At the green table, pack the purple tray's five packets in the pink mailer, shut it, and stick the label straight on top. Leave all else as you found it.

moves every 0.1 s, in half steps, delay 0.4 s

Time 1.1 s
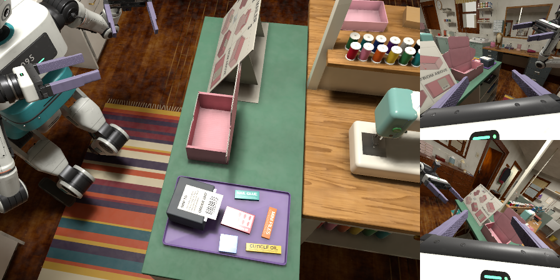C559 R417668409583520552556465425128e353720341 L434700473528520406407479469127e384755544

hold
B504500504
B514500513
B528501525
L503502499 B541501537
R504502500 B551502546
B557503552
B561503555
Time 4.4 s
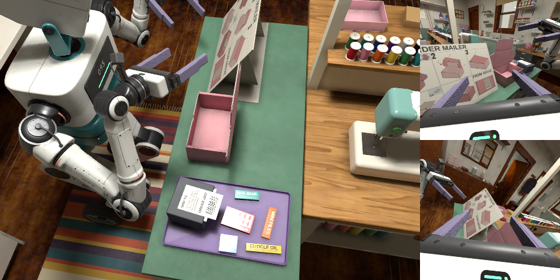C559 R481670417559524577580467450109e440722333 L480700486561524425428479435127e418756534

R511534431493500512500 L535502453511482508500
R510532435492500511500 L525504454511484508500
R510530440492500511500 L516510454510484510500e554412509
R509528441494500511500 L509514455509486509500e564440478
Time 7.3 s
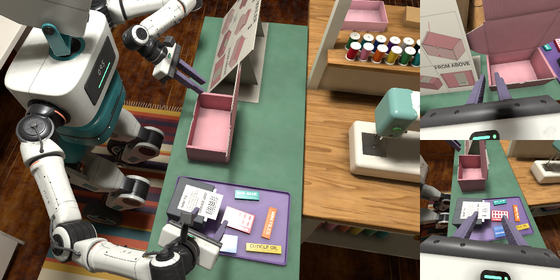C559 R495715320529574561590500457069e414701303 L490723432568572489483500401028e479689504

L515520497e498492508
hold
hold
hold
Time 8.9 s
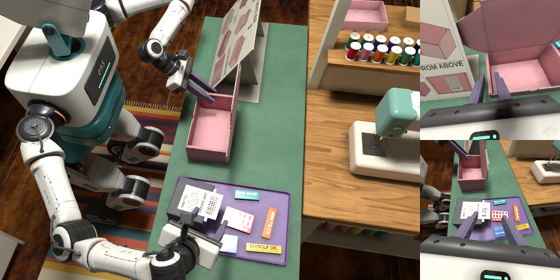C559 R495715320529574561590500457069e414701303 L498735431568572489483500401028e477686509

L495500493500504500500
L488500480500510500500
L478500474500510500500
L470500479500504500500
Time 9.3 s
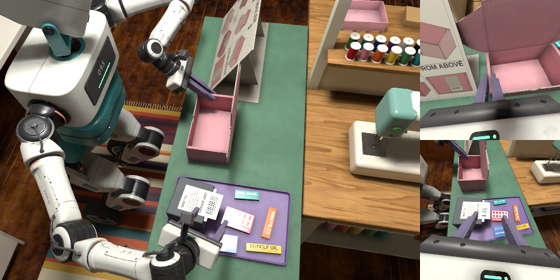C559 R495715320529574561590500457069e414701303 L498735431568572489483500401008e477686509

L466500488500496500500e506486464
L463500496500492500500e503474461
L463500500500488500500e501464460
L464500503500488500500e496456457
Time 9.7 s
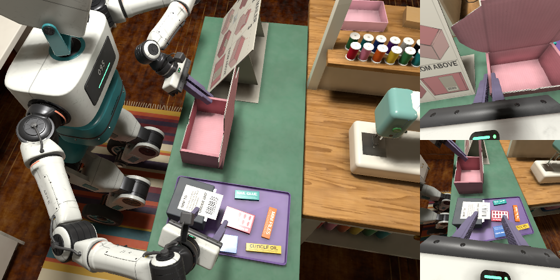C559 R495715320529574561590500457069e414701303 L494735427568572485478500402008e478686507

L464500503500488500500e495458459
L464500503500486500500e493458455
L473500503500490500500e493470467
Le496486486
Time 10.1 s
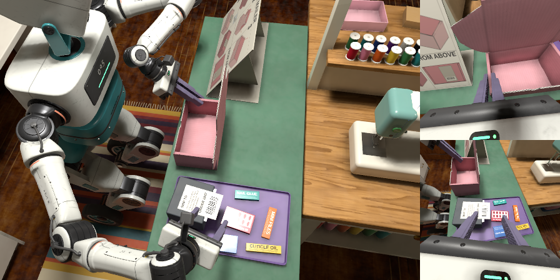C559 R495715320529574561590500457069e414701303 L487735426569572490485500401008e479681499

hold
L500500500
L500500500500498500500
hold
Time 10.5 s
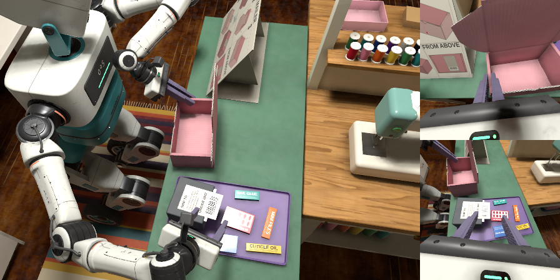C559 R495715320529574561590500457069e414701303 L480734427570571495493500400008e477672490

L500500500500500500500
R504500502500506500504 L500500500500500500525
R508500502499516502500
R515500501498528504500 L494488499e496484500
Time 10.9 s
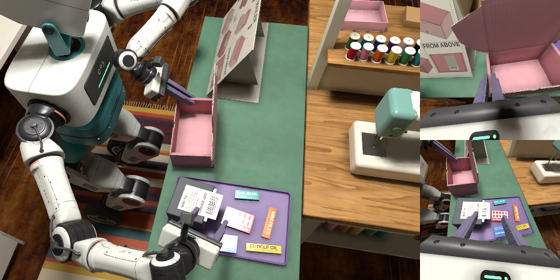C559 R495715320529574561590500457069e414701303 L480735427569572496494500400008e477672490

R520502504498534504500 L484468500e486456497
R524506506498536504500 L475450500500502500500e476434498
R527508505498538504500 L472444501500504500500e475438504
R528512506498538504500 L485450499500512500500
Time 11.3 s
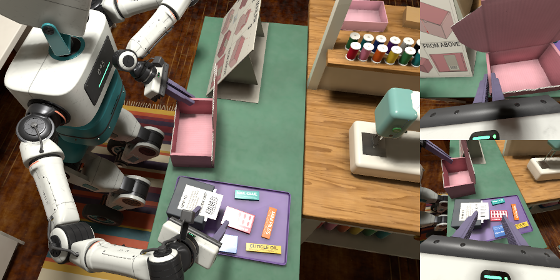C559 R496715320533575558586501450069e413702302 L480734427569572496494500400008e477672489

R529512505499538502500 L505460496498524499500
R529512505499538502500 L523464499499532497500
R529512505500538504500 L538464502497534496500
R528514504500538504500 L545464506497534496500
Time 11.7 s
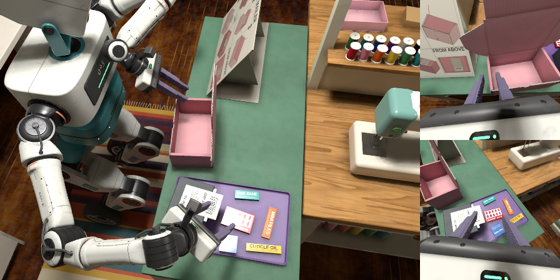C559 R501717322545577545569502428073e408704301 L475724427569572494491500400033e473661489

R528512504498538504500 L547468514497536496500
R526512503498538504500 L541472520497536496500
R526510503498538504500 L535476528499536497500
R525512504498538504500 L525482534499536497500
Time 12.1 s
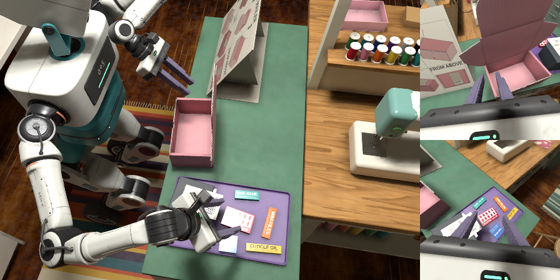C559 R508720323554579530545503411073e407705300 L481716427567570477468499405033e471661506

R526512507498536504500 L515488540497536496500
R523514508498538504500 L504494543497536496500
R522516510498538504500 L494498545499536497500
R519520508498538504500 L483504548499536497500
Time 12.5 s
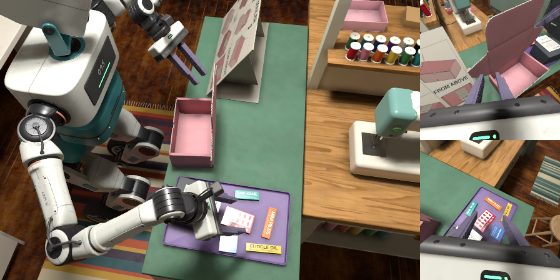C559 R514722323558581513518503402073e410705302 L489710432560569459444499417033e465670530

R518526505500538504500 L474510552497536496500
R514528503498534504500 L464514553497536496500
R509526500498530504500 L455516553499536497500
R505518498499520502500 L453518549499534497500
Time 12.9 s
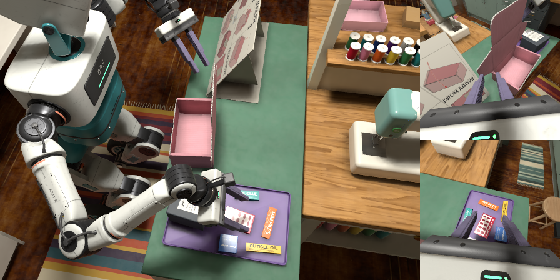C559 R519726325557582496490502401073e417705305 L489709442547567443424499435033e450681550

R503508499499508502500 L456516542499530497500
L469512528500520500500
R500500500500500500500 L486506513
hold
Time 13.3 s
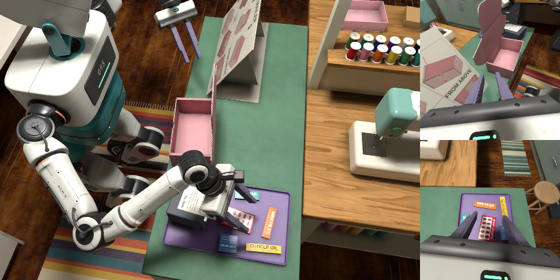C559 R521731326551584482466500406073e424707310 L481712453532565431410500457033e429689563

hold
hold
hold
hold
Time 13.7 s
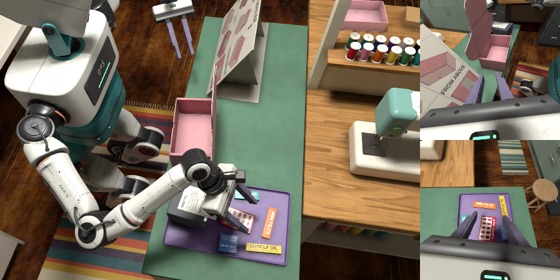C559 R521732326551584480464500407073e425707311 L475714458524564427405500468033e418692567

hold
R498500499
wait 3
R503526499
R508552498
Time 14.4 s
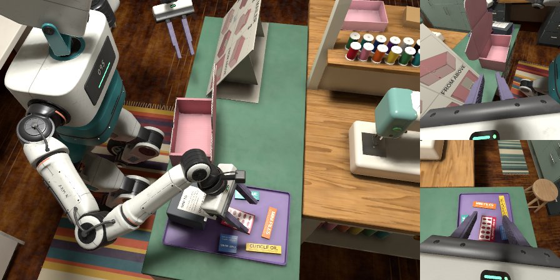C559 R521732325551584481464500407073e425707311 L475714458524564427405500468033e418692567

R509562496
R508556498
R508550498
R508544498
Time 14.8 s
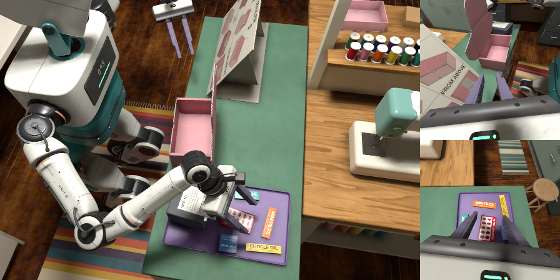C559 R522736325551584481464500407073e425708311 L475714458524564427405500468033e418692567

R504526497
R500510500
hold
hold
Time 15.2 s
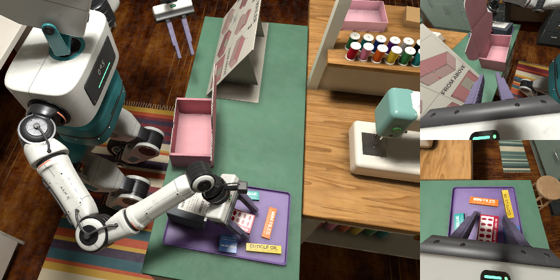C559 R524747325551584481464500407073e423713311 L475714458524564427405500468033e418692567

R500502500500500500460
R500502500500500500460
R500502500500500500460
hold
R500504500502500501460
R499504497502500501490
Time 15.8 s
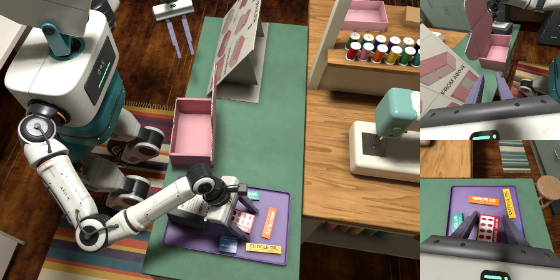C559 R524749324551584480464500407073e423714311 L475714458524564427405500468033e418692567

R498486499499498502490
R497456501499498502490
R495422504
R491402509500498500500
